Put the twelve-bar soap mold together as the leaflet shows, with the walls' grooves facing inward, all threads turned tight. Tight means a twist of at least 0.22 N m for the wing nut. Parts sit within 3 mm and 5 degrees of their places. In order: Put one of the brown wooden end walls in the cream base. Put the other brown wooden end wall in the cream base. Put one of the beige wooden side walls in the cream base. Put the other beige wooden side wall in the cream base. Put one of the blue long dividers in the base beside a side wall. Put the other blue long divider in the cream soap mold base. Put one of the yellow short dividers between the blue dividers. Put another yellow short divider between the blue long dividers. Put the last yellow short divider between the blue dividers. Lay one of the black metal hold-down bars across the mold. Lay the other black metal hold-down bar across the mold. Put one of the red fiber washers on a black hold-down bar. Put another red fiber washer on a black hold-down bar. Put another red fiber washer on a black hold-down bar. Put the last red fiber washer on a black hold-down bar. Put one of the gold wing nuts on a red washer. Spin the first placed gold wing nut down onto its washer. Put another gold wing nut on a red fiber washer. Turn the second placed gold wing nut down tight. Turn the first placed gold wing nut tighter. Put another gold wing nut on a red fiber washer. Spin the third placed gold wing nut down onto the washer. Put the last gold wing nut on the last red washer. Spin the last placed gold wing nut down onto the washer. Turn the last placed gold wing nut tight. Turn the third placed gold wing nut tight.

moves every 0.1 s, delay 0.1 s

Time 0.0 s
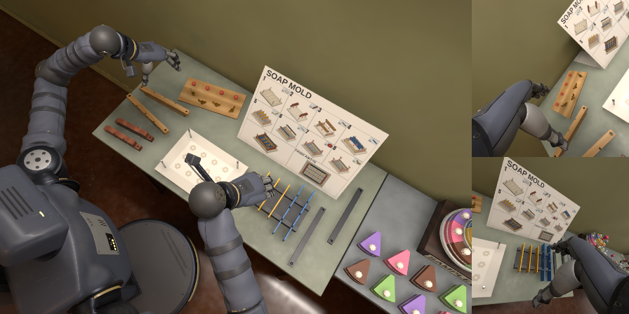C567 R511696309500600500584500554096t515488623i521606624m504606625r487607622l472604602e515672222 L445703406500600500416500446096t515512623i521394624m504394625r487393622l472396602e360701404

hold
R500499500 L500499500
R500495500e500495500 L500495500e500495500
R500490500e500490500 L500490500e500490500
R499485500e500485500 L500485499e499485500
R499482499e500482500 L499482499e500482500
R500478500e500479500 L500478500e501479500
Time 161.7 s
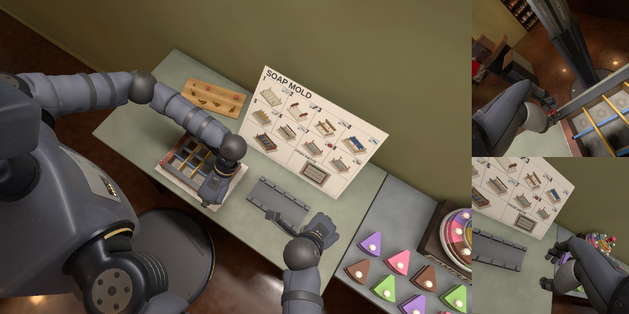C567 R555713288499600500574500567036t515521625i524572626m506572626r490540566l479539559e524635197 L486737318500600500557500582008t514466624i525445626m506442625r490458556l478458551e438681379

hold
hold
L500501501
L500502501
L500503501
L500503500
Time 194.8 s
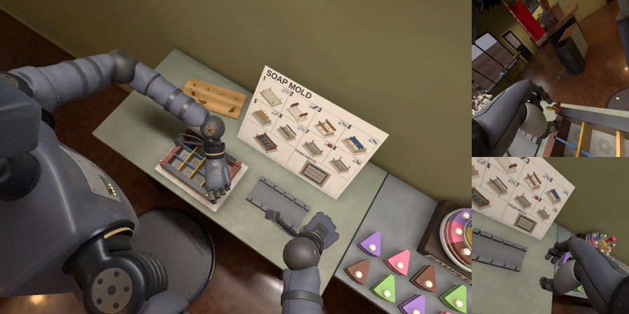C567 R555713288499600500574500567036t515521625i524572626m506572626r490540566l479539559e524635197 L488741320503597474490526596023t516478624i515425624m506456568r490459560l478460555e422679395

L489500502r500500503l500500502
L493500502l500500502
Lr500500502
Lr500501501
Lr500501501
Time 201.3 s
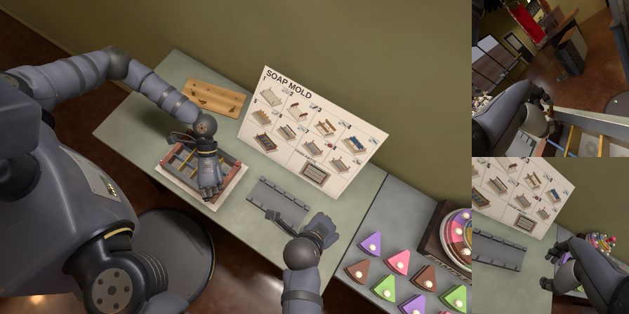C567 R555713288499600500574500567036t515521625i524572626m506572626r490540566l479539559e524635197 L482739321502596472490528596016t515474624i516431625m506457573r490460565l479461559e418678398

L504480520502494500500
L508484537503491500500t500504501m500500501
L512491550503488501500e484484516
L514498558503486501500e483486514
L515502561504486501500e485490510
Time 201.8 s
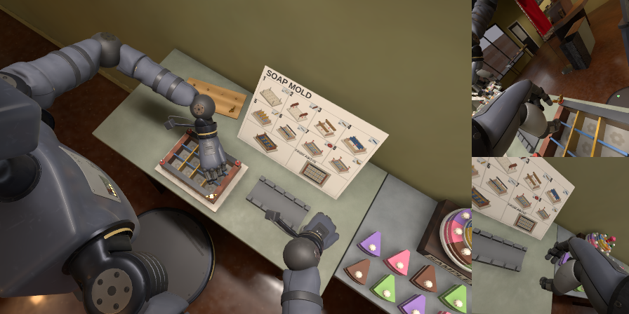C567 R555713288499600500574500567036t515521625i524572626m506572626r490540566l479539559e524635197 L486731335505597477478524595019t515477624i515430625m506457574r490460566l478461560e413671405

L515505561504487501500e488493507
L514507561504487502500e492494505
L514509561504487502500e496496503
L515511560504486502500e500498501
L515513560504487501500e505500499
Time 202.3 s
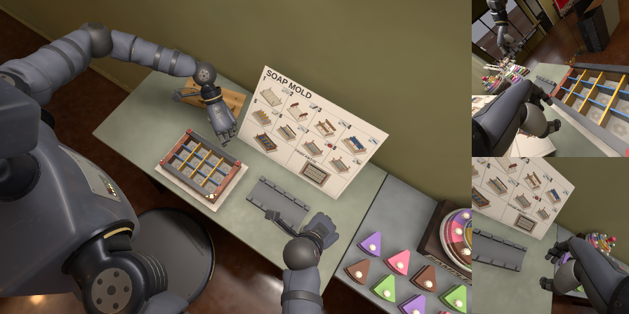C567 R555713288499600500574500567036t515521625i524572626m506572626r490540566l479539559e524635197 L494735372507599486452516586019t515477625i515430625m506457574r490460566l478461560e407667408

L515513559503487502500e509502496
L515515558503487502500e514502494
L514517554504487502500e519503492
L511518546504488502500e520504490
L509518535503490502500e520505488
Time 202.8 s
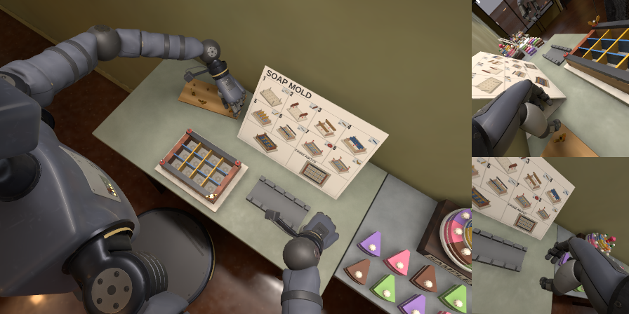C567 R555713288499600500574500567036t515521625i524572626m506572626r490540566l479539559e524635197 L501742400506599492434510574019t515477625i515430625m506457574r490460566l478461560e414668406

L505516521502494501500
L503512510
L501506504501499500500
hold
hold
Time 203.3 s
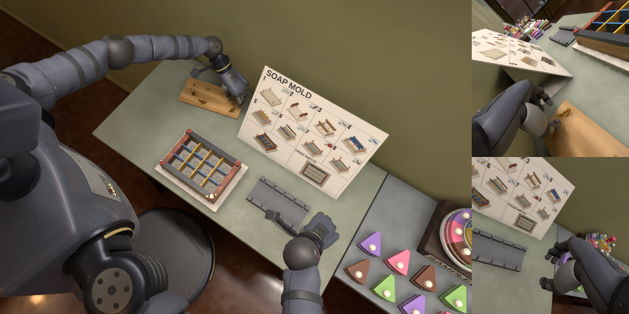C567 R555713288499600500574500567036t515521625i524572626m506572626r490540566l479539559e524635197 L503749411505600495426507567019t515477625i515430625m506457574r490460566l478461560e421671401

L500500500
Lt500494500i500503500
L500502500i500504500
L500505499t500494500i500504500
L500509499t500495500i500504500
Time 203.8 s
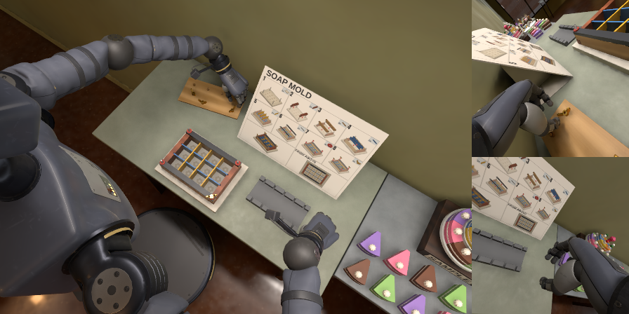C567 R555713288499600500574500567036t515521625i524572626m506572626r490540566l479539559e524635197 L503749411505600495426507567013t515472625i515432625m506457574r490460566l478461560e421671401

L501512500t500495500i500504500
L501513500t500496500i500504500
L500512499t500495500i500504500
L500508499t500495500i500505500
L500505500t499495500i500505500
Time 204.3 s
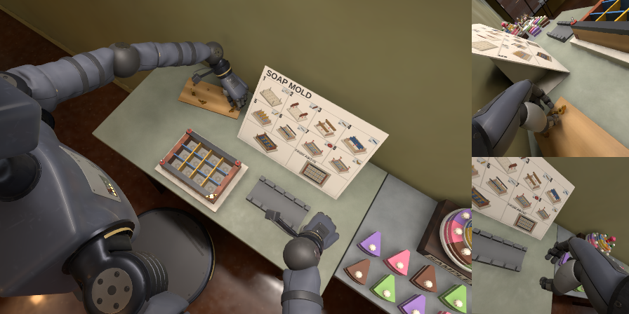C567 R555713288499600500574500567036t515521625i524572626m506572626r490540566l479539559e524635197 L504756411505600495426507567004t515466625i515438625m506457574r490460566l478461560e425674397

Lt500495500i501505500
Lt500495500i501505500
Lt500495500i500505500
Li500505500
L500500500t500495498i500504498
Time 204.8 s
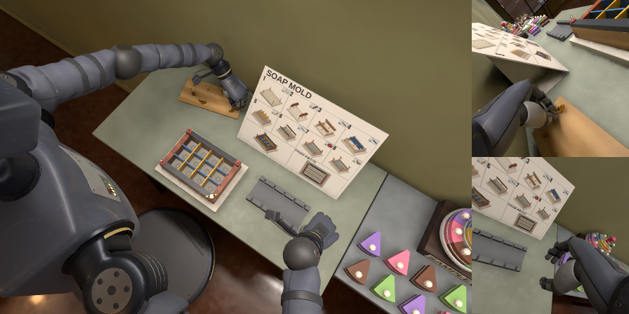C567 R555713288499600500574500567036t515521625i524572626m506572626r490540566l479539559e524635197 L504756411505600495426507567000t515460625i516444626m506457574r490460566l478461560e427674395

Lt501491497i501508497m500500498r500500498l501500498
Lt501487495i502511495m500500497r500500497
Ll501499497
Li502512496m500500497r500500497l501500497
Lm500500497r500500497
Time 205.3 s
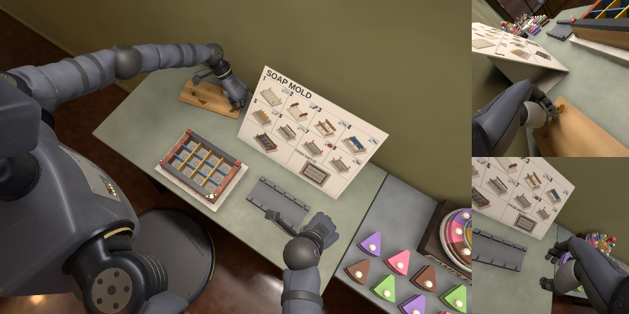C567 R555713288499600500574500567036t515521625i524572626m506572626r490540566l479539559e524635197 L504756411505600495426507567000t515458624i516444625m506456571r490460563l479461557e427674395

Lm500500497r500500497l500500498
Lm500500497r500500497l500500498
L500499500
L500494500t502488496m500500497r500499497l500499498
L499487499
L494477494m500500497l500499498
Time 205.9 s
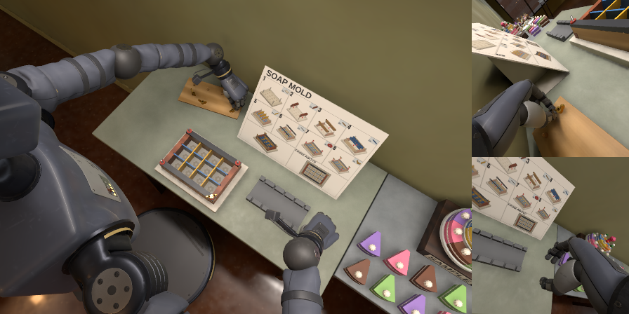C567 R555713288499600500574500567036t515521625i524572626m506572626r490540566l479539559e524635197 L504756411505600495426507567000t515459624i516445626m506456567r491460559l479461554e426674396

L487470487500501500500m500500497r499499498e462484528
L477468477500507500500e460481527
L470471468500515500500e465483521
L466475463499521500500m500499499r500498499l500499499e471487515
L465480461499524500500e477489511
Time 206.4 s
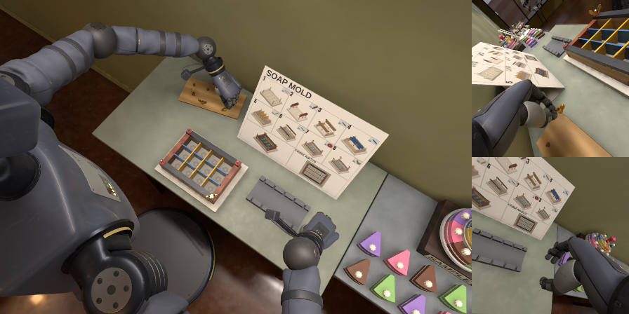C567 R555713288499600500574500567036t515521625i524572626m506572626r490540566l479539559e524635197 L495741402504600496434506575000t515459625i516445626m506456563r490458557l479460552e408666408

L465484460499525500500
L465487460499526500500
L464489460500526501500
L464491460500527501500e493494503
L465492460499527500500e497495502
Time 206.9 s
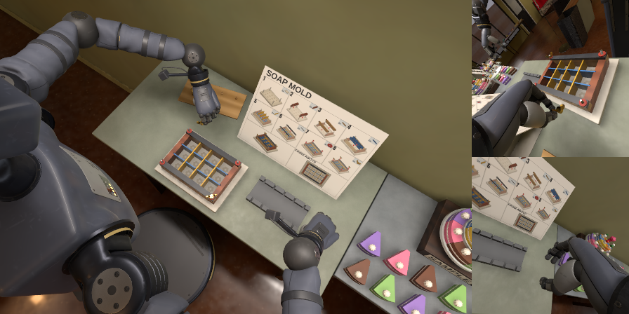C567 R555713288499600500574500567036t515521625i524572626m506572626r490540566l479539559e524635197 L476733381502600494472506596000t515459625i516445626m506455563r490457556l478459551e398662412

L465493461499527500500e499497501
L465496461500528501500e503500500
L465497461500529501500e507501499
L466499462499528501500e511504497
L469502466499527501500e513505496
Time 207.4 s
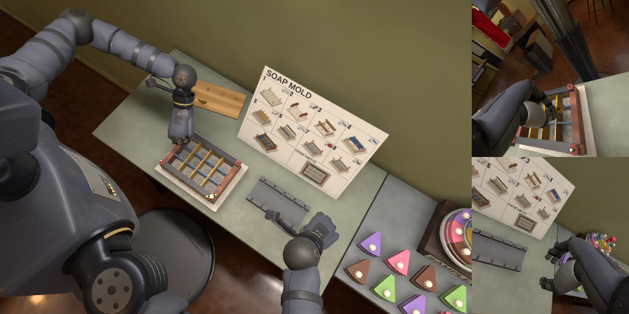C567 R555713288499600500574501567036t515521625i524572626m506572626r490540566l479539559e524635197 L457730360499600494522506597000t515459625i516445626m506455563r490457556l478459551e397661413

L475506473500523501500
L482508480500518500500
L490510488500511500500
L496510495
L499507499
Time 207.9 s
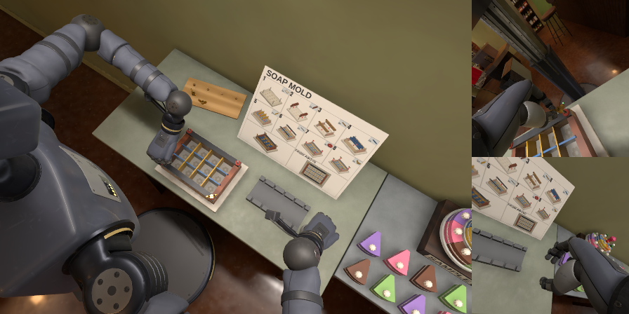C567 R555713288499600500574500567036t515521625i524572626m506572626r490540566l479539559e524635197 L446733347497600495556506582000t515459625i516445626m506455563r490457556l478459551e403664411

hold
hold
hold
L500500500500500498500
L499501500500500496500
L498501499500500494500
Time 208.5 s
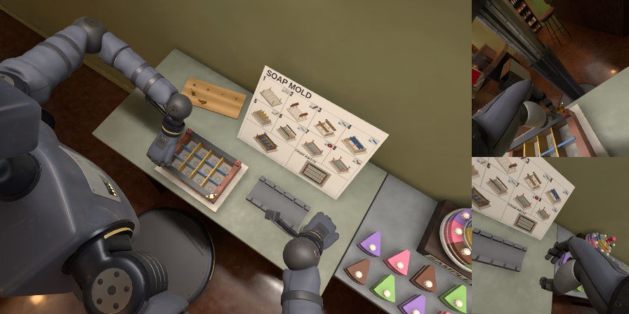C567 R555713288499600500574500567036t515521625i524572626m506572626r490540566l479539559e524635197 L446735346498600495557506582000t515459625i516445626m506455563r490457556l478459551e403665410

L499502499500500493500
L499502500500500495500
L500502500
L500503500
L500504500
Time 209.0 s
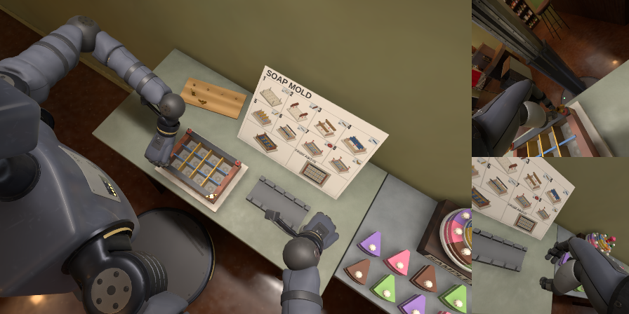C567 R555713288499600500574500567036t515521625i524572626m506572626r490540566l479539559e524635197 L445736346506600495557501582000t515459625i516445626m506455563r490457556l478459551e400665411

hold
hold
L500500500
hold
hold
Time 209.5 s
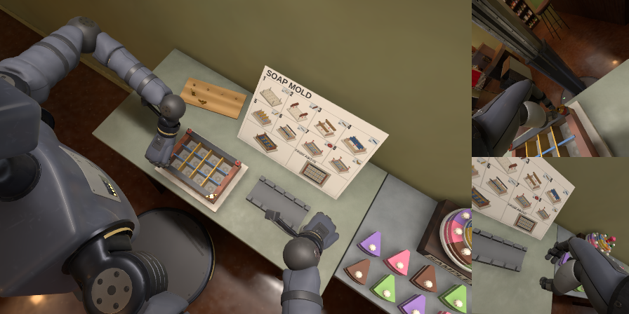C567 R555713288499600500574500567036t515521625i524572626m506572626r490540566l479539559e524635197 L445737346506600495557501582000t515459625i516445626m506455563r490457556l478459551e400666411

L500501500
L500502500
L500504500
L500504500
L500504500
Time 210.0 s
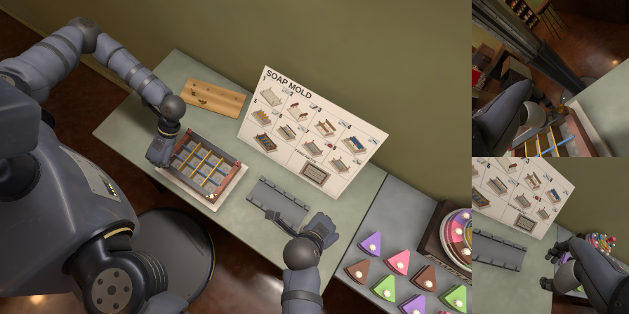C567 R555713288499600500574500567036t515521625i524572626m506572626r490540566l479539559e524635197 L445738346506600495557501582000t515459625i516445626m506455563r490457556l478459551e400666410

hold
L500501499
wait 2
Lt501494498i501506498
L500501500499500501500t500499500i500499500
L501501501497500503500t500501500i500498500
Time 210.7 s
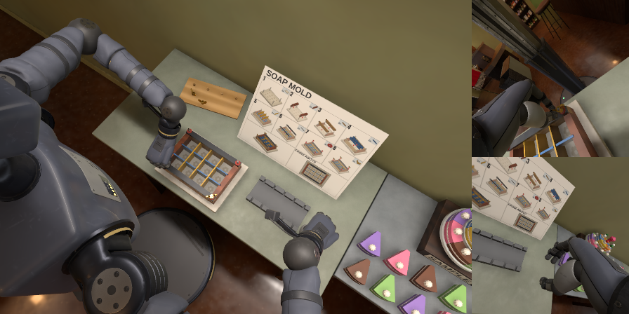C567 R555713288499600500574500567036t515521625i524572626m506572626r490540566l479539559e524635197 L445739346506600495557501582000t515459625i516445626m506455563r490457556l478459551e400667410

L501502503495500506500t500503500i500497500
L502504505493501509500t500504500i499496500
L502504505492501510500t500509500i499493500m500500502r500501502l500501501
L502503505492500509500t500516500i499484499m500503504r500503503l501503503
L501502505493500509500t500515499i499484499m500500505r500501505l501502505
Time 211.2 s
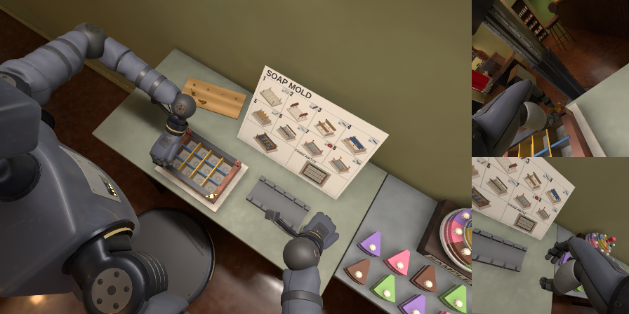C567 R555713288499600500574500567036t515521625i524572626m506572626r490540566l479539559e524635197 L446740348491598482556520580008t515468625i515436626m506456564r490458557l478460552e403670408

L497502505495500507500i500491500m500502506r500501503
L492501506497500504500i500499500m500500506r500499505l500500503e499498501
L490501508m500500506r500501505l500499503
L493500509r500501505l500500504
L495500506l500500502
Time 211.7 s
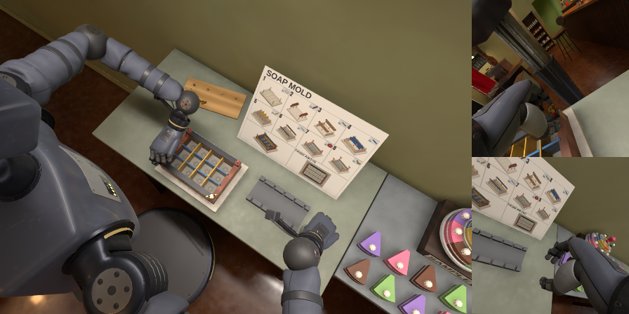C567 R555713288499600500574500567036t515521625i524572626m506572626r490540566l479539559e524635197 L443741351484596477554528579022t515479624i515427625m506457572r490459564l478461557e403670408

Lm500500501l500500501
Ll500500501
hold
L500500501
L500500505500501500500
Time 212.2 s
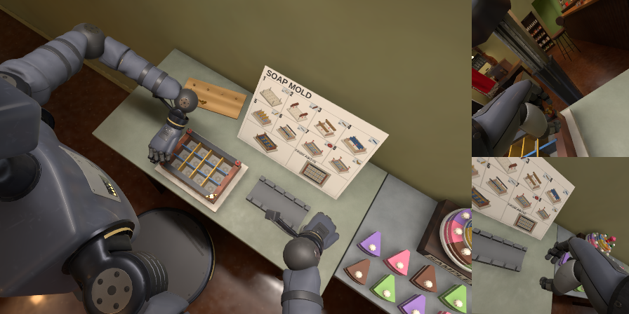C567 R555713288499600500574500567036t515521625i524572626m506572626r490540566l479539559e524635197 L442740352484596477554528579022t515479624i515427625m506457574r490460566l478461560e401669409

L501500509
L505500512
L510500513
L516500509
L519500503i500504500
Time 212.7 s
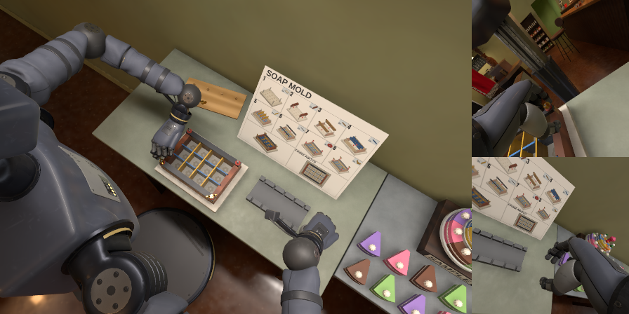C567 R555713288499600500574500567036t515521625i524572626m506572626r490540566l479539559e524635197 L444741357484596477555528579024t515479624i515424626m506457574r490460566l478461560e402669409

L518500494i500505500
L515500488i500506500
L509500482i499504499
L500500480
L491500483e497500501
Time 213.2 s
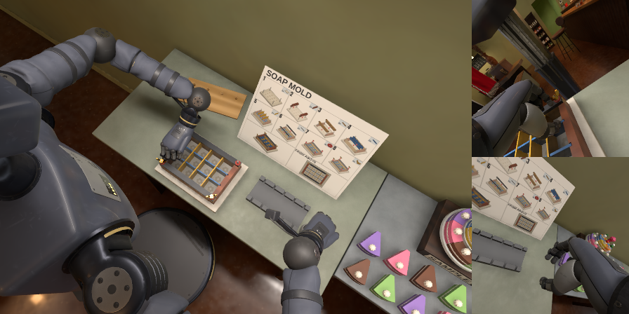C567 R556713288499600500574501567036t515521625i524572626m506572626r490540566l479539559e524635197 L451741351484596477555528578019t515479624i516433625m506457574r490460566l478461560e409671406

L484500489i498496501
L481500497i498494501
L481501504i499493501
L485501512i499493500
L490500517i500495500
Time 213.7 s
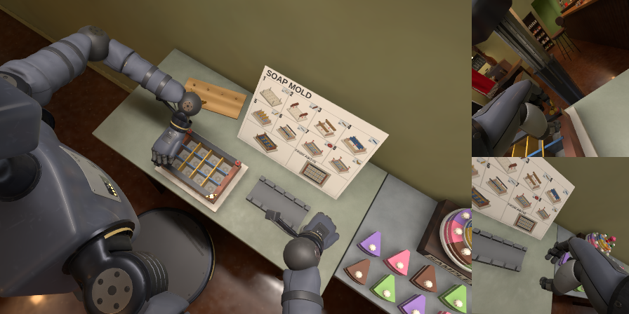C567 R555713288499600500574500567036t515521625i524572626m506572626r490540566l479539559e524635197 L444741350484596477555528579022t515479624i514428625m507457574r490460566l478461560e404670407

L499500518
L507500517i501502500
L515500511i501504500
L518500505i501506500
L519500497i501508500e518500495
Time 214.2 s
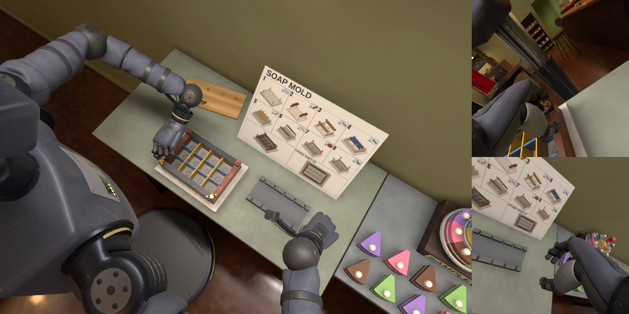C567 R555713288499600500574500567036t515521625i524572626m506572626r490540566l479539559e524635197 L446741357484596477555528578025t515479624i515422626m506457574r490460566l478461560e404670408

L517500489i500509500e517501495
L513500482i499509499
L505500480i499505499
L495500482i499498500
L486500487i498495500
